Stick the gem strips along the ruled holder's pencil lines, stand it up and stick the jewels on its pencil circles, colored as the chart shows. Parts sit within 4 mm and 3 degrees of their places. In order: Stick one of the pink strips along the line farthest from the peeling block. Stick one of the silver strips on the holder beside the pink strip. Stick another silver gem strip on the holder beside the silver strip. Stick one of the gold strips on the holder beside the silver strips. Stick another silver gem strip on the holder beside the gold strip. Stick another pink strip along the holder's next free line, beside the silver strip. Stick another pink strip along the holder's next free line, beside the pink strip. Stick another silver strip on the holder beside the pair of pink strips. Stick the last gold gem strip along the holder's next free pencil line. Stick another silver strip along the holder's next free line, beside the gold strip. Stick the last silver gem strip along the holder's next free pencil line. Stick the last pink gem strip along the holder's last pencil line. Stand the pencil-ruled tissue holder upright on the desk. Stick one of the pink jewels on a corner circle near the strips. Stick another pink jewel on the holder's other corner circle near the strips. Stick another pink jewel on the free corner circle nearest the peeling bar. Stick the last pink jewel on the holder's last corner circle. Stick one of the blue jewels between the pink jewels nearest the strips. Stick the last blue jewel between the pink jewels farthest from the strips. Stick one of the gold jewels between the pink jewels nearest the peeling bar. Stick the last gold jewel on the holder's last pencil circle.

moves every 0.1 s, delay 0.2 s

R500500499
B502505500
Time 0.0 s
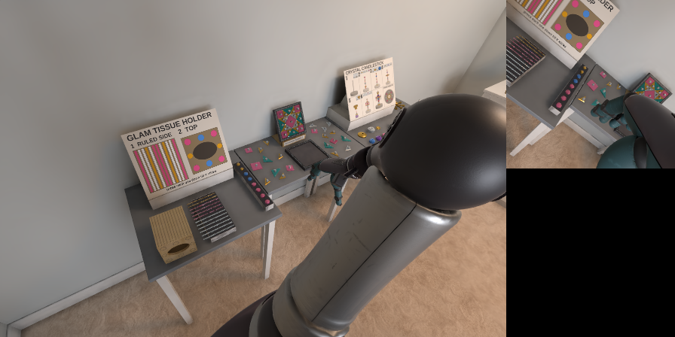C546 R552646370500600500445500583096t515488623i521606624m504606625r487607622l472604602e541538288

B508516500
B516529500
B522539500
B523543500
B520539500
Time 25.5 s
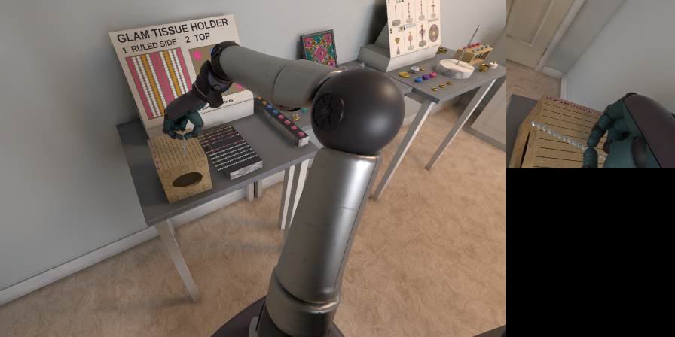C545 R451602380491600498401490486000t517538606i519555608m506543571r490541563l479540557e530538312

R472518495500487501500
R484512497
hold
hold
hold
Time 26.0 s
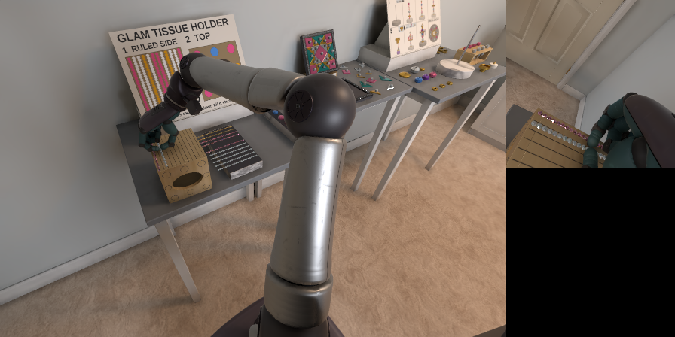C545 R437610378490599496407489464000t517538606i519555608m506543571r490541563l479540557e524546327

hold
R499501499
R498502498501501500500
R497503498
R498503498
R499503499500501500500
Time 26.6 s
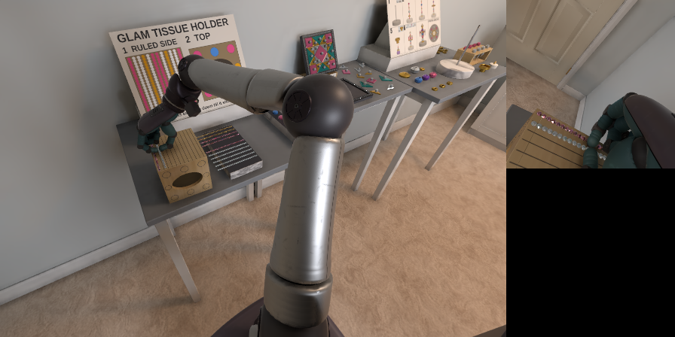C545 R436610377490599496407489464000t517538606i519555608m506543571r490541563l479540557e524547328

hold
hold
hold
hold
Rt500501500
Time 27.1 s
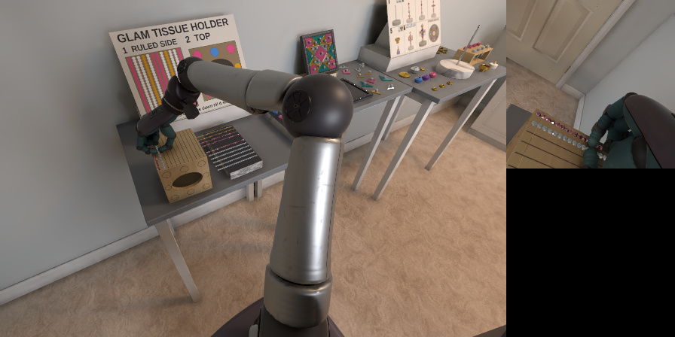C545 R436611377490599496407489465000t517538606i519555608m506543571r490541563l479540557e523547328

Ri500499500
Rt500499500i500501500
Rt500498500i500502500
hold
R501500499t500499500
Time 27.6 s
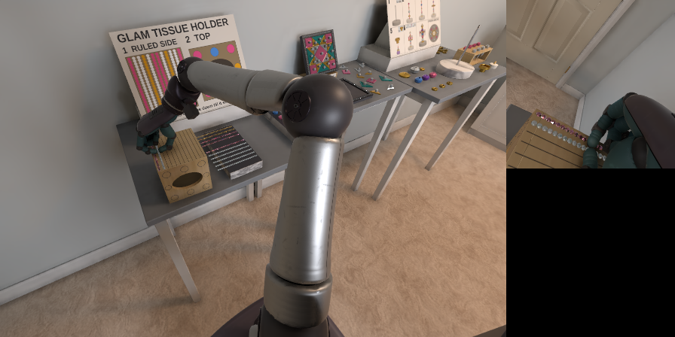C545 R435611377490599496407489465000t517538606i519555608m506543571r490541563l479540557e523547328

hold
Rt500501500
Ri499501501
hold
Ri499502501
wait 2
R501498499500500499500
R502496500501500497500
R504495501503499492500
R506494501505499488500m500500501r500500501l500500501
R507496502505499488500t500499500m500500502r500500502
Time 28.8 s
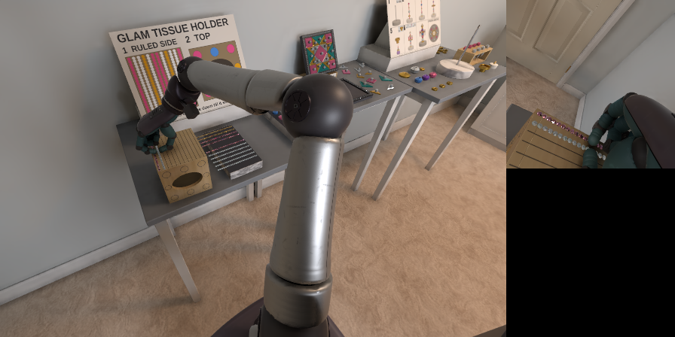C545 R436611377491600496407490465000t517537606i518558608m506543571r490541563l479540557e523547328

R506498501504499489500l500500502
R504500501m500500502
R502501500r500499501l500499501
R502503500m500500502l500499501
R501505499r500499501
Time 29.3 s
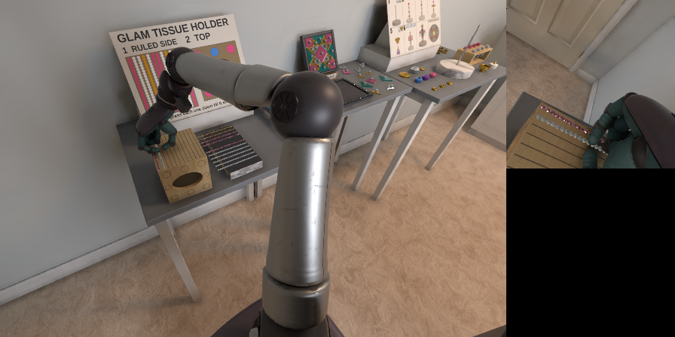C545 R438610378505600502407505464000t517536606i518558608m506543573r490541565l479540558e519545326

hold
hold
hold
R501498499
R503494500501501500500i500500501
R509488502501506500500
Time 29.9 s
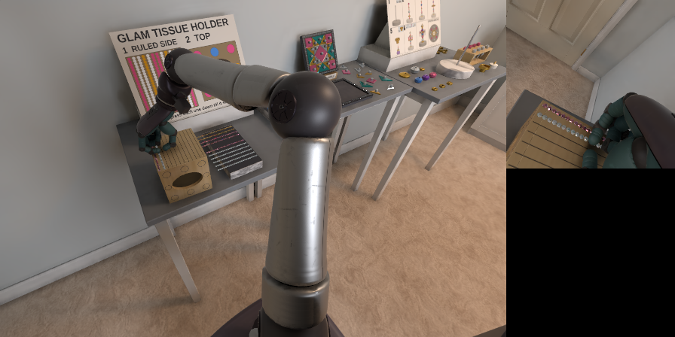C545 R438611378506600502407506464000t517536606i518557607m507543574r491540566l479539559e518545326

R517482505501512501500
R529477509501521502500
R539475513501529503500
R546479515501534503500
R549485516501537503500
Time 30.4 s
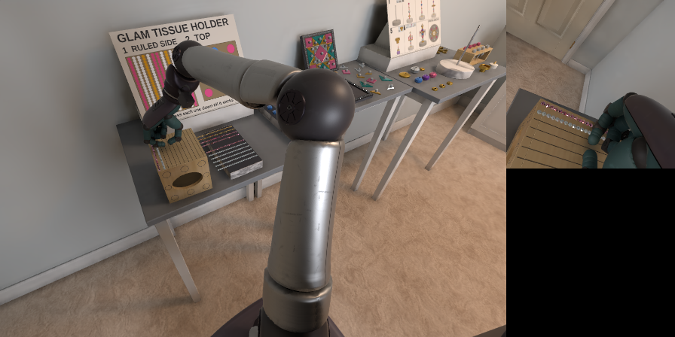C545 R444606380505600502403506478000t517536606i518558608m507543574r491540566l479539559e521542322

R550495516501537503500
R550503516502538503500
R549513515502538503500
R547522514502538503500
R545531512502538503500
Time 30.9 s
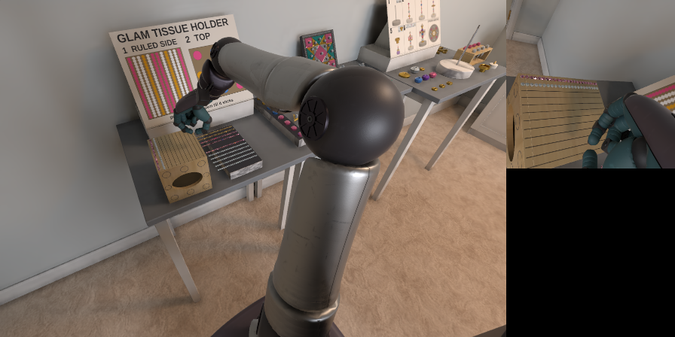C545 R463602387502600502404502528000t517536606i518558608m507543574r491540566l479539559e525534305

R544539511502537503500
R541548509502537503500
R538554508502537503500
R532553505502533503500
R526548504502528502500
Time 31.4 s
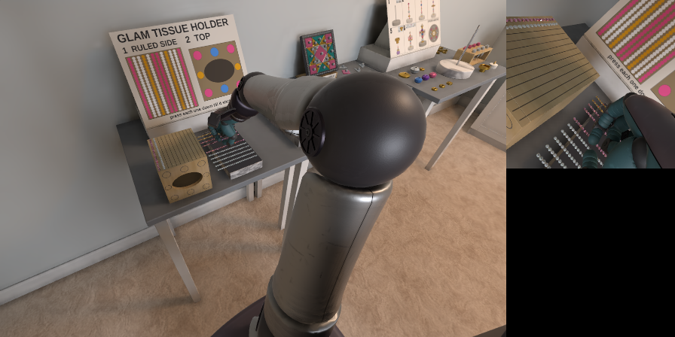C545 R480617392499600503430497571000t517536606i518558608m507543574r491540566l479539559e524532295

R518538502501521501500
R513528501501515501500
R507517500
hold
hold
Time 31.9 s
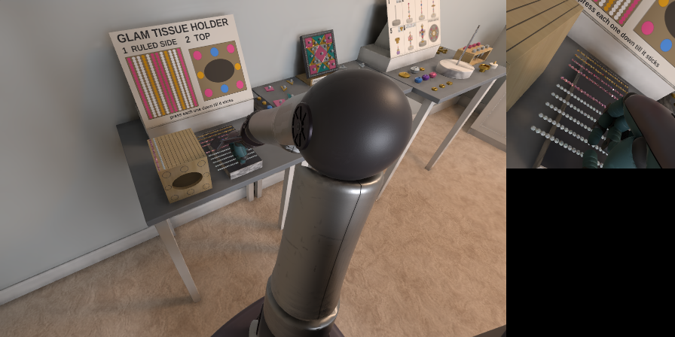C545 R488633394497600505457494590000t517536606i518558608m507543574r491540566l479539559e523532298

hold
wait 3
R501502499
R501504500
R501505499
R501504500
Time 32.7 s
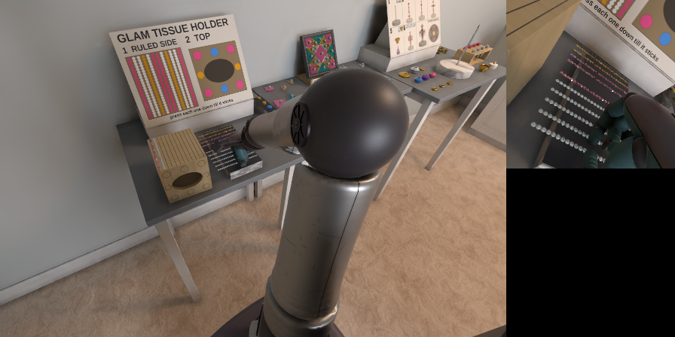C545 R489635394497600506459494591000t517536606i518558608m507543574r491540566l479539559e522532299

R501504499
R501504499
hold
hold
hold
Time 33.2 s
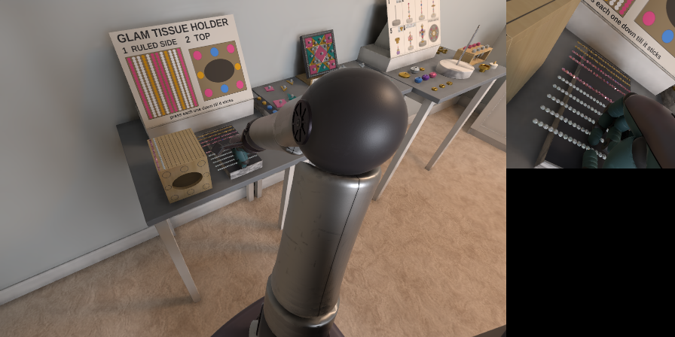C545 R489637394497600506459494591000t517536606i518558608m507543574r491540566l479539559e523533300

Rt500504500i500495500
hold
Ri501495500
Rt500503500i500500499
Rt501500499i501498499m500501499r499500499
Rm500500498r499501498l500500499
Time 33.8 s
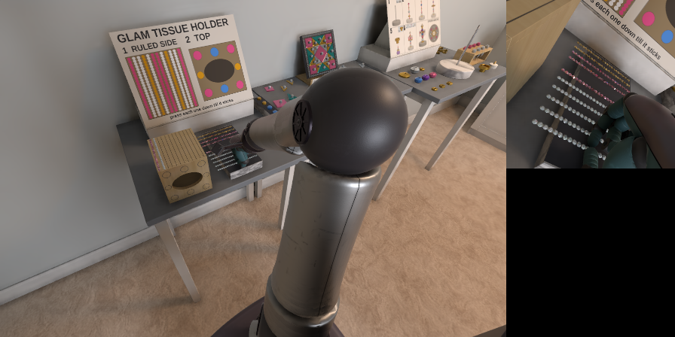C545 R489637394497600506459494591000t517539607i519556608m507543574r491540566l479539559e523533300

R500501499i500497499m500500497l500501498
R500500499m500500497r500501498
R500499498
R501497499r500500499l501500499
R501494499r500500499
R502488497500495500500
R502481494500488500500
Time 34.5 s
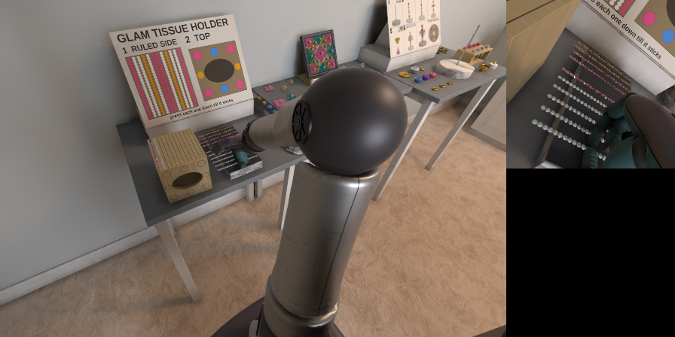C545 R489637394497600506459494591000t518538606i519555608m507544571r490541563l479540557e523533300

R501470490500478501500
R499460487501470501500
R494454485501464502500
R488451484501462502500
R480451485500461502500
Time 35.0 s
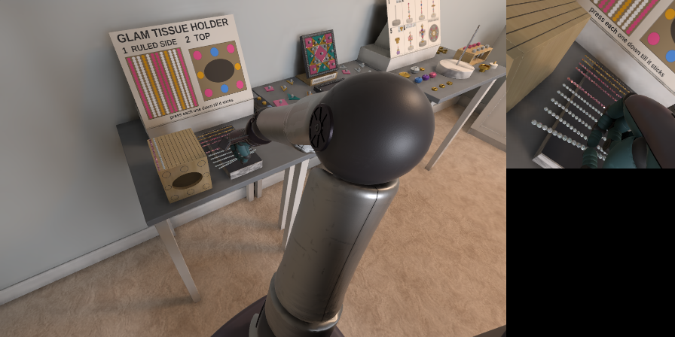C545 R489629392496600505443494582000t518538606i519555608m507544571r490541563l479540557e527532296

R473453485500461502500e512504507
R464456485500461502500e513507517
R457460486500461502500
R447467486500461501500
R439476487500461501500
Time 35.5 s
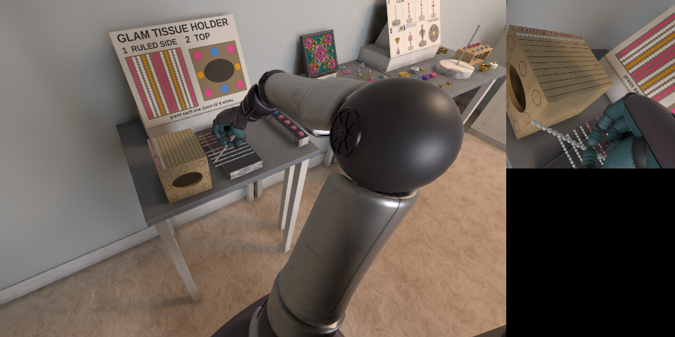C545 R481610386492600503410492543000t518538606i519555608m507544571r490541563l479540557e532533295

R430490488500461501500
R427503489500462501500
R432514491500467501500
R443521493500474501500
R458521495500482501500
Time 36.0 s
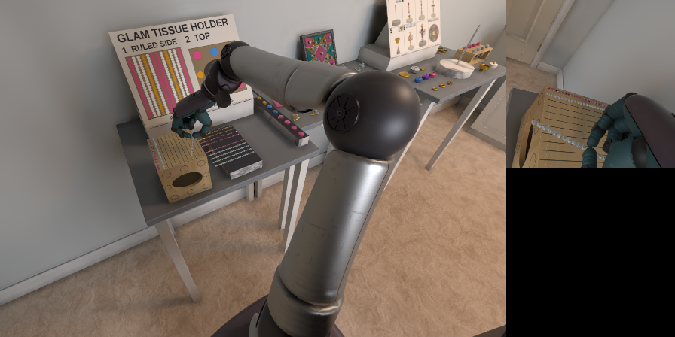C545 R456602381491600499401491491000t518538606i519555608m507544571r490541563l479540557e533539313

R472518496500488501500
R484511497500493501500
hold
hold
hold
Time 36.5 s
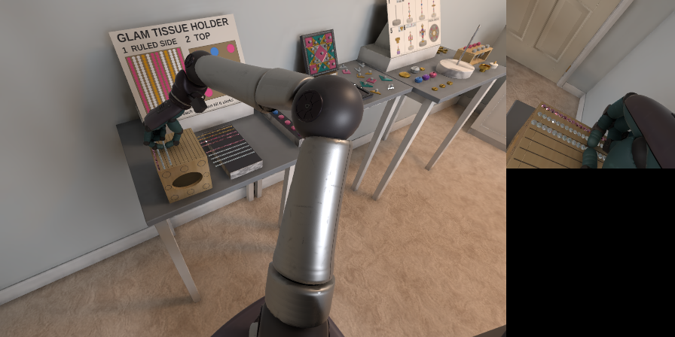C545 R440609379491599496407490465000t518538606i519555608m507544571r490541563l479540557e527548329

hold
R499501499
R497502498
R497504498
R498504498
R499503499
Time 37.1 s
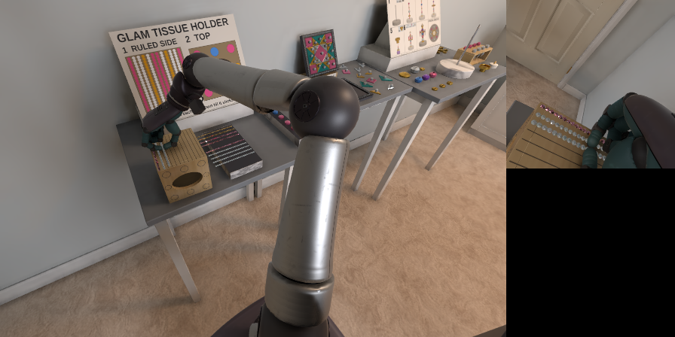C545 R439610379490599496407490464000t518538606i519555608m507544571r490541563l479540557e526548330

R500502499
hold
hold
Ri500499500
Rt500501500i500499500
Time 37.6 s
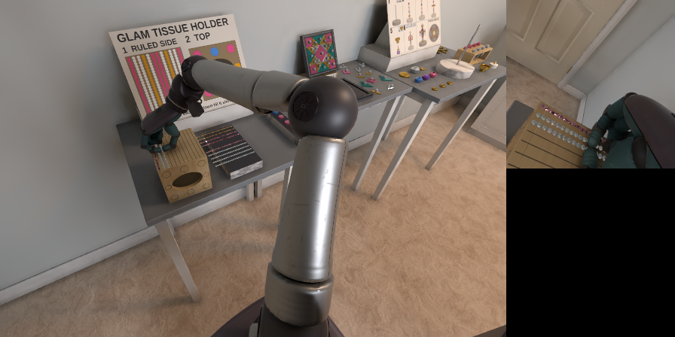C545 R438611378490599496407490464000t518538606i519555608m507544571r490541563l479540557e526549330

Rt500499500i500501500
Rt500498500i500502500
hold
Rt500499500
hold
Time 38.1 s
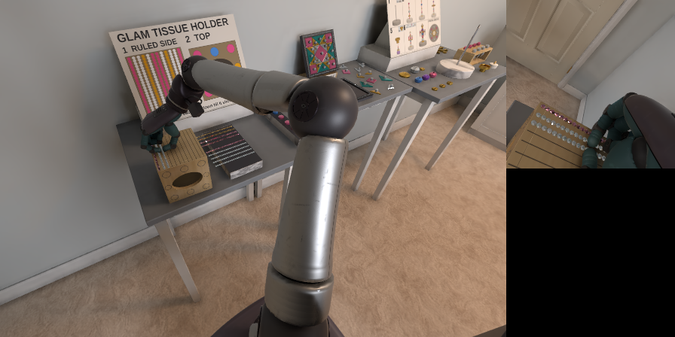C545 R438611378490599496407490464000t518537606i519555607m507544571r490541563l479540557e526549330

Rt500501500
Ri499501501
Ri499502501
hold
R500500500
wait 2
R501498499501500499500
R502496500501500498500
R505494500503500493500
R507494501505500488500t500499500i500501500m500500501r500500501l500500501
R507496500505500487500m500500502r500500502
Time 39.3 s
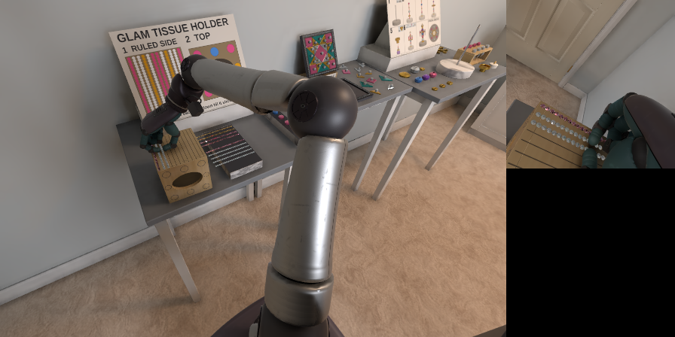C545 R438611379492600497407491464000t518537606i518557608m507544571r490541563l479540557e526548330

R506498501505500489500l500500502
R505500500503500493500m500500502r500500502
R503502500m500500502
R502504499l500499501
R501505499
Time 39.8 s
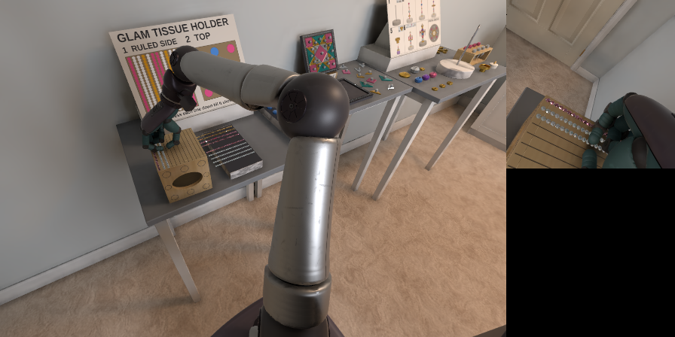C545 R441610380506600502407506464000t518536606i518558608m507543573r490541565l479540559e522546327

hold
hold
hold
R501498500
R502493501
R504487507500505500500i500500501
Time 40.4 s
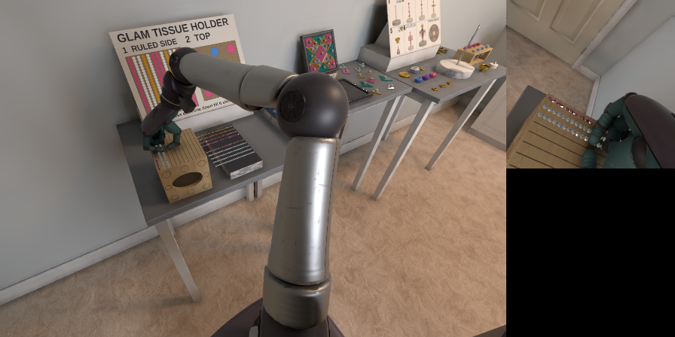C545 R441611380506600503407507464000t518536606i519558607m507543574r490541565l478539560e521546327

R507481515500512501500
R513477527501522501500
R518476539501530502500r500500501
R522480546501534502500
R523487550501536503500
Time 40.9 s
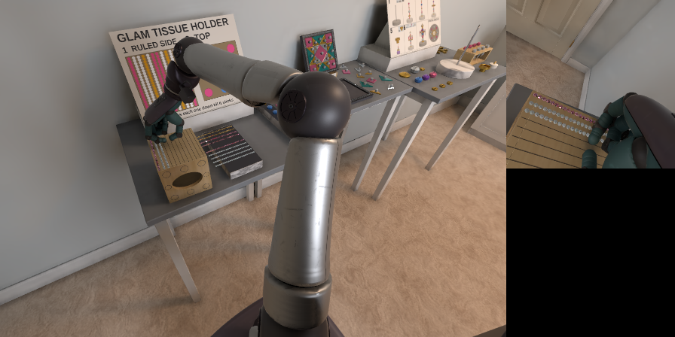C545 R443605385506600502403506478000t518536606i519558608m507543574r490541565l478539560e521545326

R523496551501537503500
R524505551502538503500
R524515550502538502500
R524524548502538502500
R523533547502538502500
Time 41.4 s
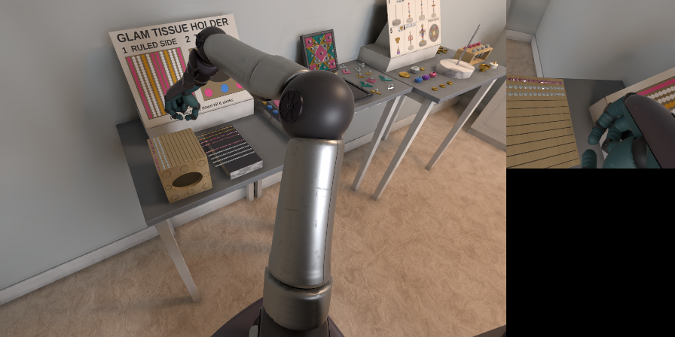C545 R452603405503600500404503527000t518536606i519558608m507543574r490541566l478539560e522544324

R522541545502538502500
R522548543502538502500
R520553540502537502500
R518552534502533502500
R514547528502528502500
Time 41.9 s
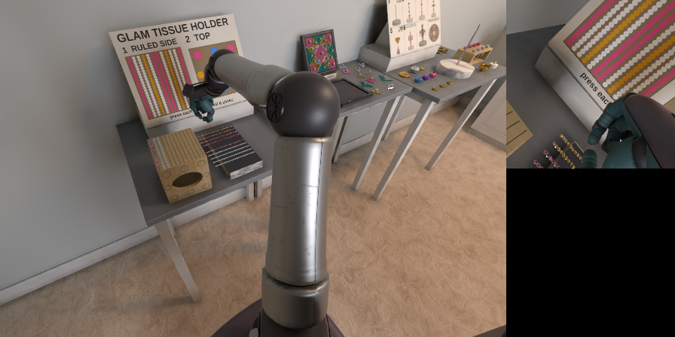C545 R460617424501600500430500572000t518536606i519558608m507543574r490541566l478539560e518546327

R511537520502521501500
R508527514501515501500
R505516507
hold
hold
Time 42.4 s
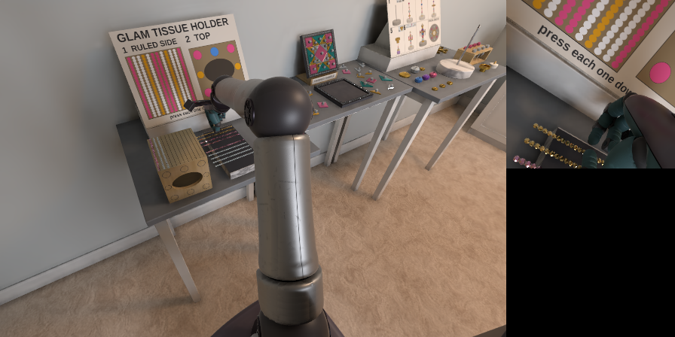C545 R465633434499600502457498590000t518536606i519558608m507543574r490541566l478539560e510550331

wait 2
R500500500
hold
R500502500
R501504499
R501505499
